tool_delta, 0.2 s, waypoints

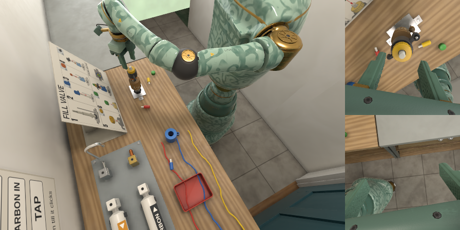R -29 431 982, -39 90 -19, -50 -4 86, 110. L -187 505 530, -1 100 1, 43 0 90, 52. Base. Camera 725, 0 88 47, 100 -1 0

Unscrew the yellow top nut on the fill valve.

R500500500 L500499520500500500500 B500500500
